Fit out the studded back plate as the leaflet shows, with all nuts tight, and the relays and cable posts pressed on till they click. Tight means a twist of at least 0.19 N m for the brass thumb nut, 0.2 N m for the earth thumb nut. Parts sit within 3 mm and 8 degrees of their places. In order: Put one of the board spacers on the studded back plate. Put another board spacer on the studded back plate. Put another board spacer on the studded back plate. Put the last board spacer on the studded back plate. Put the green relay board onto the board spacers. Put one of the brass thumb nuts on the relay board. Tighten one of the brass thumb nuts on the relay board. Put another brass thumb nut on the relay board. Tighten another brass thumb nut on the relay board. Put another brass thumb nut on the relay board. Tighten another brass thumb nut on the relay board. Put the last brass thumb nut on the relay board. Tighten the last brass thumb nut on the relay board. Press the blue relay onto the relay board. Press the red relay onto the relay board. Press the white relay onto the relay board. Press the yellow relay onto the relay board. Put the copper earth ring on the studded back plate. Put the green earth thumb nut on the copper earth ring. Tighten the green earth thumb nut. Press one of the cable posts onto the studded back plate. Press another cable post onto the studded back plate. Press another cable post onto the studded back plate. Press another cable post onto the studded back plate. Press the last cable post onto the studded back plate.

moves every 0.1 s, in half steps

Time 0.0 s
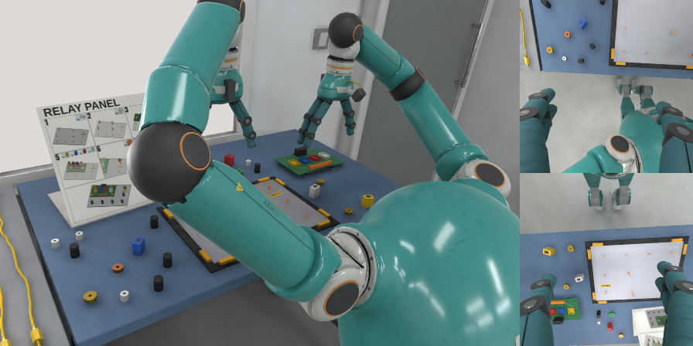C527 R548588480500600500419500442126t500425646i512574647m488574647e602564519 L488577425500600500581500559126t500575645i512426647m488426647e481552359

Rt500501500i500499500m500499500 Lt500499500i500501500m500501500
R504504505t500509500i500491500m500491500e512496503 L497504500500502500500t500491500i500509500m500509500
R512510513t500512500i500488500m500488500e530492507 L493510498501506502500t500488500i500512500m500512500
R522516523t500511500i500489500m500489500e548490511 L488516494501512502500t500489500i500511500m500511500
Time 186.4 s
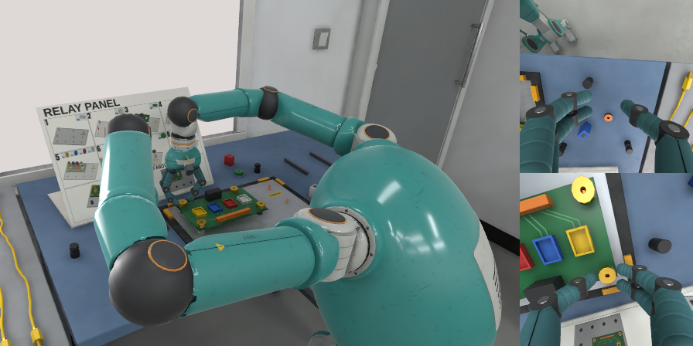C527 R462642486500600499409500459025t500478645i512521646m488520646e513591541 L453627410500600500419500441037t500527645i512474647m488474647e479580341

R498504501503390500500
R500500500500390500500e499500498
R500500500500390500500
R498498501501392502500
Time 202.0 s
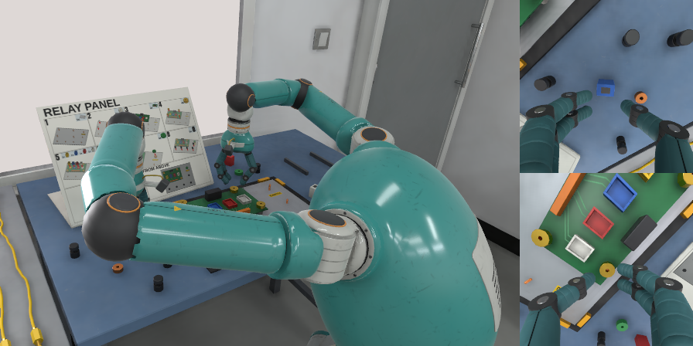C527 R494638509500600500402500521028t500477646i512522647m488522647e540590569 L441639444501600499490500400037t500527645i512474647m488474647e460586372

R502510499500500497500
R502520499
R500524500
R500524500
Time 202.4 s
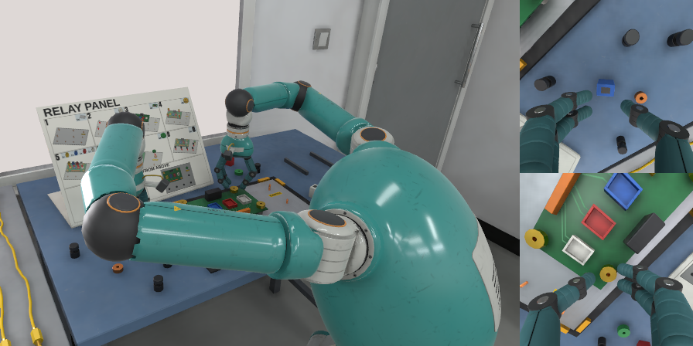C527 R495642509501600500402501521028t500477646i512522647m488522647e539592569 L441639444501600500490500400037t500527645i512474647m488474647e460586372

R500520500
R500516500
R500510500
hold
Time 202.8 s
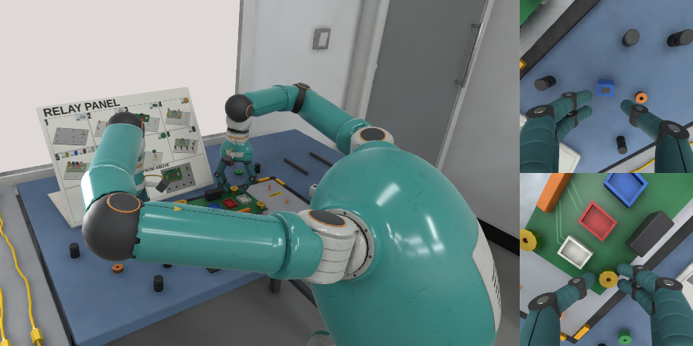C527 R495645509501600500402501521028t500477646i512522647m488522647e539594569 L441639444501600500490500400037t500527645i512474647m488474647e460586372

hold
Rt500505500i500496500m500495500
Rt500510500i500489500m500494500
Rt500505500i500490500
Rt500506500i500495500m500494500
Rt500505498i500497498m500495498
Rt500514494i500491496m500489496
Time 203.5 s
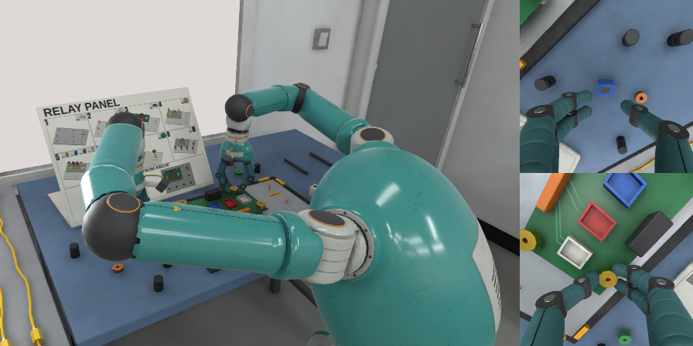C527 R495645509501600500402501521016t500483646i512516647m488517648e539594569 L441639444501600500490500400037t500527645i512474647m488474647e460586372

Rt500520490i500485493m500485493
Rt500516493i500488495m500488495
Rt500516493m500487495
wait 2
R500500500500522500500
R500500500500546500500
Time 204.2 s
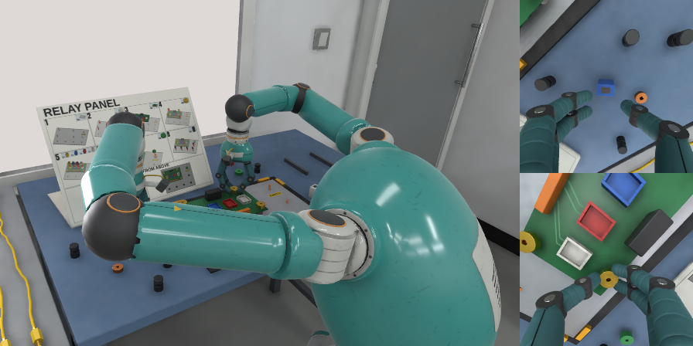C527 R495645509501600500404501528013t500485645i512515646m488516646e539594569 L441639444501600500490500400037t500527645i512474647m488474647e460586372

R500498500500554500500t500517492i500487495m500486495e500486500
R500498500502556499500t500519491i500486495m500484494
R500500500500556500500t500521489i500484493m500482492
R500500500500500500500t500522488i500483493m500481492
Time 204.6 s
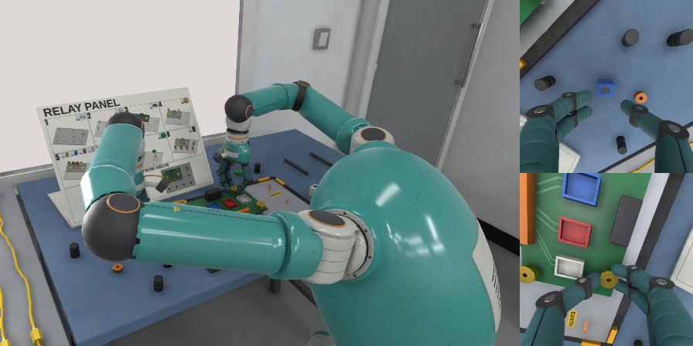C527 R495645508501600500420501559013t500485645i512514646m488517647e539592569 L441639444501600500490500400037t500527645i512474647m488474647e460586372

Ri500484493
hold
hold
hold
Rt500521490i500485494m500482493 L503502500
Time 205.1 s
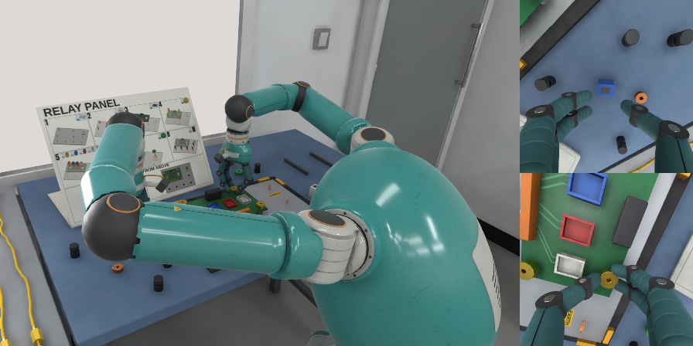C527 R495645508501600500416501555013t500485645i512514646m488516646e539592569 L441639444501600500490500400037t500527645i512474647m488474647e460586372

Rt500510496i500492497m500491497 L508510501500504500500
Rt500499500i500500501m500500501 L514520499500508500500
Rt500498500i500501500m500502500 L512528499
R501498502t500500499m500500499 L504534499
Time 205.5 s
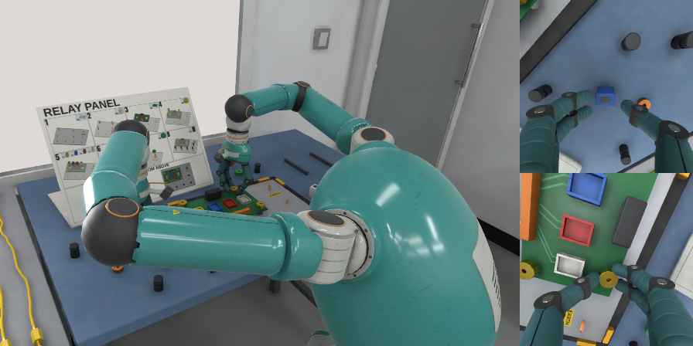C527 R495645508501600500417501555017t500483645i512516647m488518647e539592569 L444644444500600500487500401037t500527645i512474647m488474647e460587371

R501482502t500500499i500501499m500501499 L503532500
R500466507498500501500t500498500i500503500m500503500 L503524500
R498464537t500490500i500510499m500510500 L501512502
R493474568t500490501i500510500m500508500
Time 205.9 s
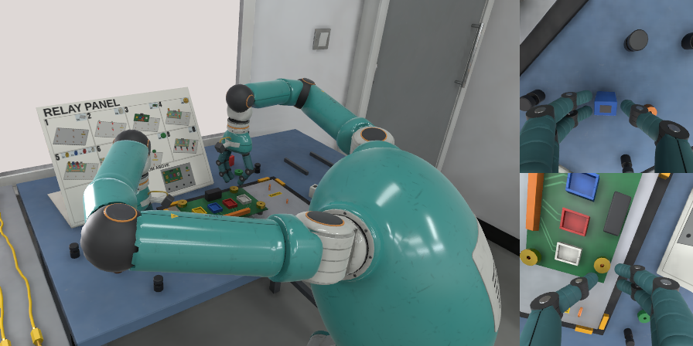C527 R494639514500600499417500555027t500478645i512521646m488523647e542590570 L444648444500600500487500401037t500527645i512474647m488474647e459589371

R490484593500498500500 L500500500
R490490606
R489490608e555496523
R488492610501498502500t500499500e549494518
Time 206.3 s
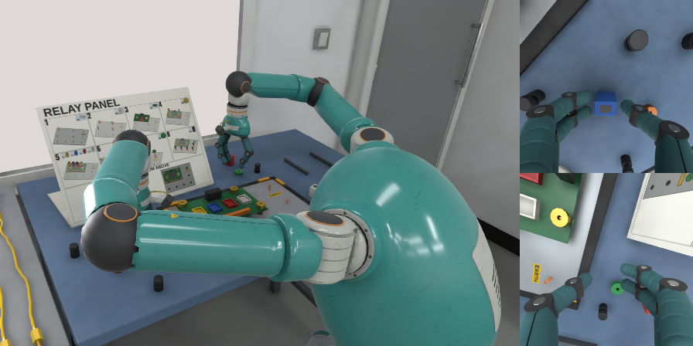C527 R492636534500600499416501554036t500473645i512526646m488526646e554590576 L444648444501600500487500401037t500527645i512474647m488474647e459589371

R486494608e537496512
R486494608502498499500
R487498605502498499500
R489502596501498502500
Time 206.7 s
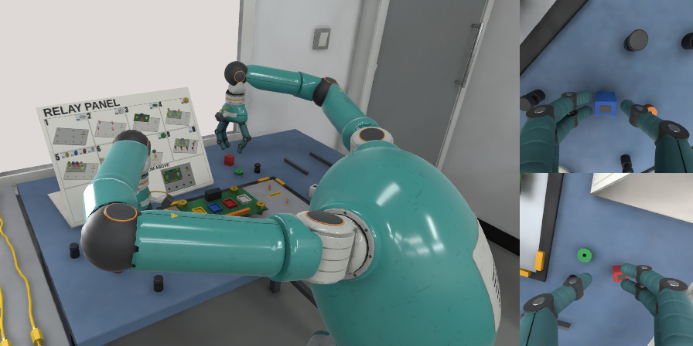C527 R489635558501600499415501553037t500472645i512526646m488527646e561590578 L444648444501600500487500401037t500527645i512474647m488474647e459589371

R493512568
R496520538
R498514514
hold
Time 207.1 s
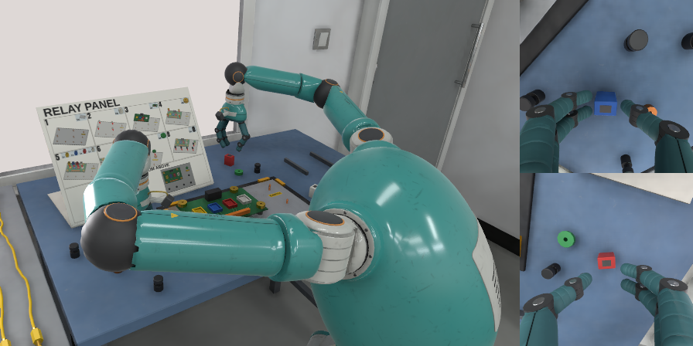C527 R488638568500600500415500553037t500472645i512526646m488527646e562591579 L444648444501600500487500401037t500527645i512474647m488474647e459589371

hold
Lt500496500i500504500m500504500
Lt500492500i500507500m500507500
Lt500494499i500505499m500505499
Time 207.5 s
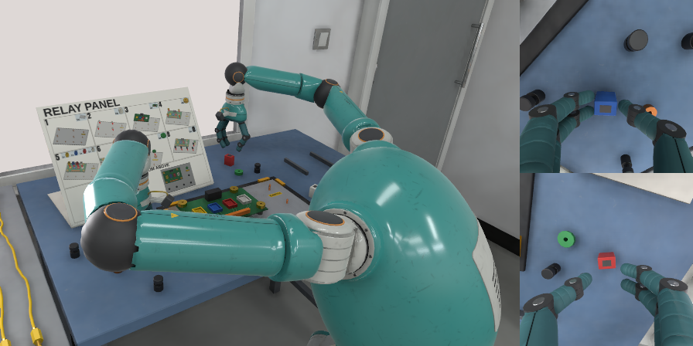C527 R488638568500600500415500553037t500472645i512526646m488527646e562591579 L444648444501600500487500401028t500523645i512478647m488478647e459589371

Lt500498500i500503500m500503500
Li500505500m500505500
Lt500493498i500505499m500505499
Lt500483494i500511496m500512496
Lt500474489i500516493m500517493
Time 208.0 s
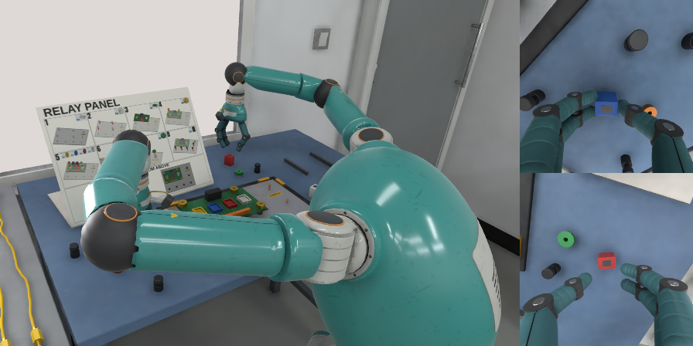C527 R488638568500600500415500553037t500472645i512526646m488527646e562591579 L444648444501600500487500401023t500520645i512481646m488481646e459589371

Lt500476489i500517493
Lt500476489i500518493m500518493
hold
Lt500477490
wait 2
L500482500501502502500
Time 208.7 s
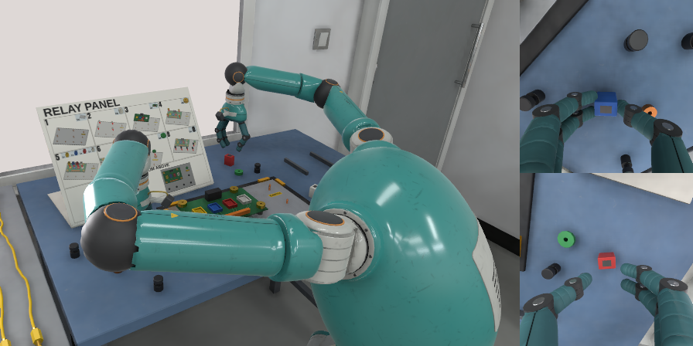C527 R488638568500600500415500553037t500472645i512526646m488527646e562591579 L444648444501600500487500401022t500519645i512481646m488481646e459589371

L504462505501500502500
R500500500 L520446520503492500500
L539442541500482500500
L557454559500472500500e494470555
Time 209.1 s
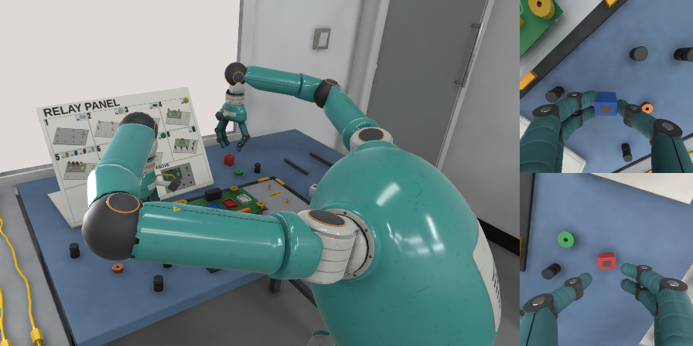C527 R488638568500600500415500553037t500472645i512526646m488527646e562591579 L447639447500600501491501400022t500519645i512481646m488481646e459585375

L569474571500464500500e493472568
L573486577500460500500e494478575
L575490579500460497500e496482578
L575492579500460497500
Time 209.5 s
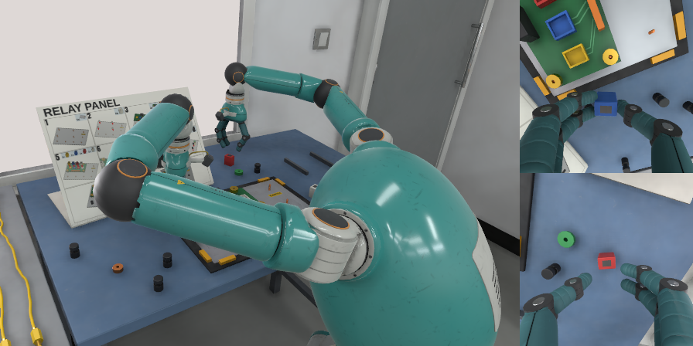C527 R488638568500600500415500553037t500472645i512526646m488527646e562591579 L464633465500600500521500402022t500519645i512481646m488481646e458580391

L575492579500460500500
L571496574500460500500
L563500567502462499500
L543512547502470499500e512490549
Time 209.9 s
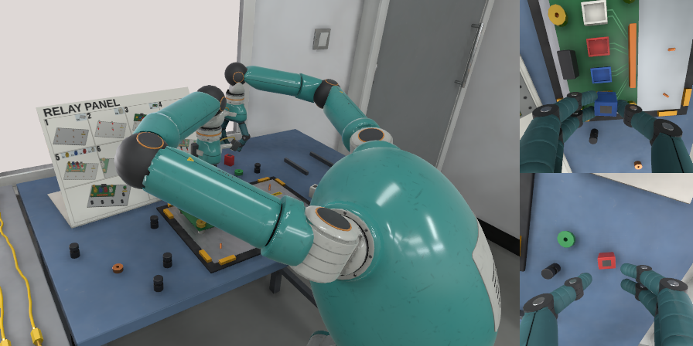C527 R488638568500600500415500553037t500472645i512526646m488527646e562591579 L480632482500600500549500413022t500519645i512481646m488481646e460577410

L521522524502478499500
L507516510503488500500
hold
hold
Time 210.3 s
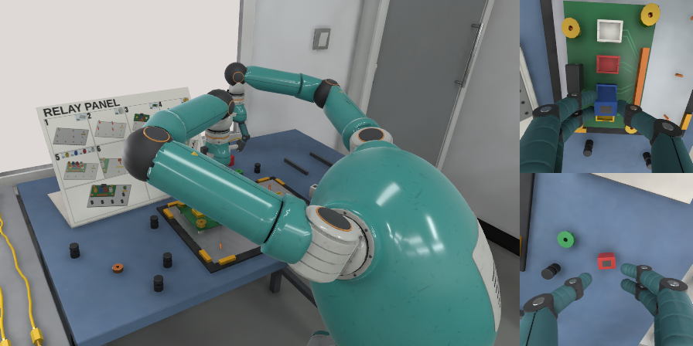C527 R488638568500600500415500553037t500472645i512526646m488527646e562591579 L483636485500600501558501419022t500519645i512481646m488481646e461577413

hold
L500502500
L503504500500502500500
L504508502500504500500
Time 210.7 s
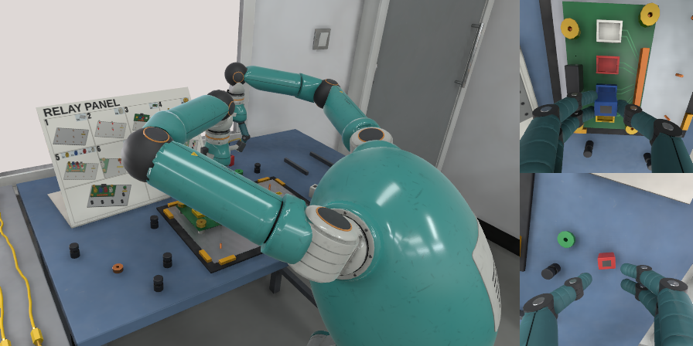C527 R488638568500600500415500553037t500472645i512526646m488527646e562591579 L483636485500600501557501418022t500519645i512481646m488481646e461577413

L502510503
L501510502
L500510500
L500512500
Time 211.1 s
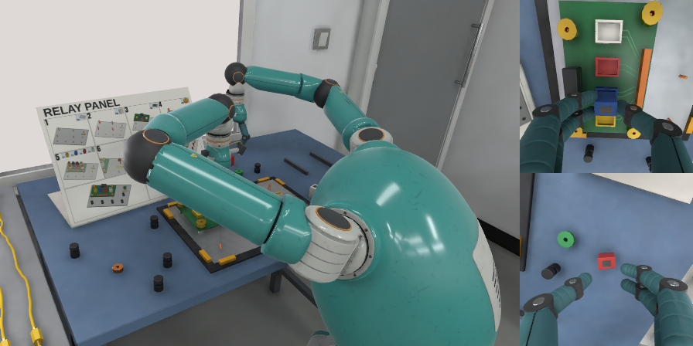C527 R488638568500600500415500553037t500472645i512526646m488527646e562591579 L483638485500600501557501418022t500519645i512481646m488481646e461578414

L500512500
L500510500
L500510500
L500510500
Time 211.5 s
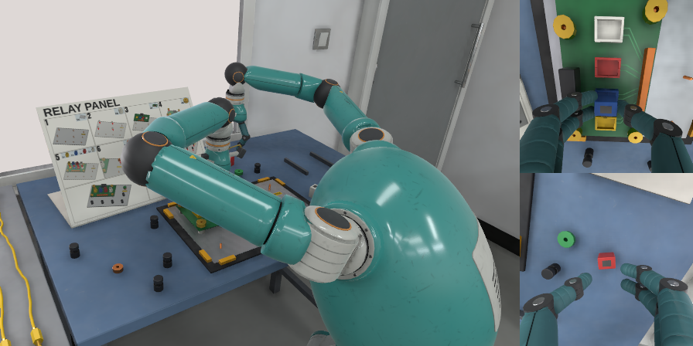C527 R488638568500600500415500553037t500472645i512526646m488527646e562591579 L483640485500600501557501418022t500519645i512481646m488481646e460579414

hold
hold
L500502500
L500500500
L500498500
L500496500
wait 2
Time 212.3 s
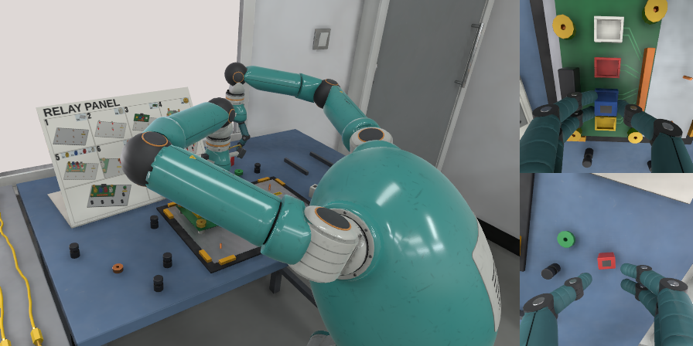C527 R488639568500600500415500553037t500472645i512526646m488527646e562591579 L483641485500600501557501418022t500519645i512481646m488481646e460579414

R496510495500498500500 Lt500488496i500509497m500510497
R493524490500496500500 Lt500499500i500501500m500501500
R493534490500496500500 Lt500501500i500499500m500499500
R495534494 L500494500
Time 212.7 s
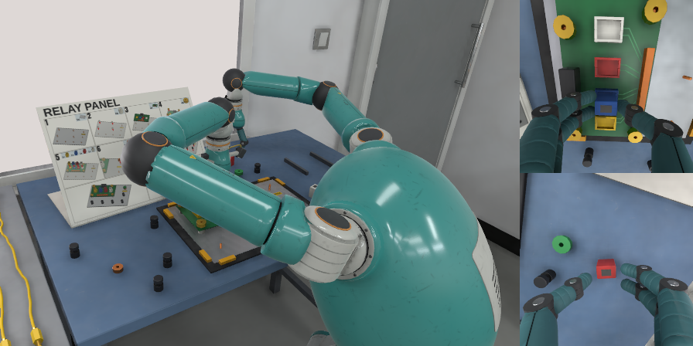C527 R487644567500600500414500551037t500472645i512526646m488527646e561593579 L483640485500600501557501418026t500522645i512479647m488479647e460579414

R499532498 L500482500499500498500t500501499i500499499m500499499
R500526500 L499468496497500500500t500502499i500498499m500498499
L491464474t500505500i500495500m500494500
L480468447
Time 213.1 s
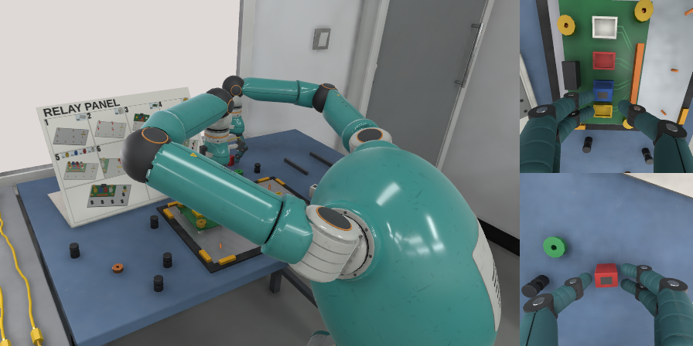C527 R487648567500600500414500551037t500472645i512526646m488527646e561595579 L482634482500600500557500418032t500525645i512476646m488476646e461577412

R499500498 L469478423m500496501
L463486408m500499500e494494402
L461490402e500496394
Re500494500 L461490402e507500397
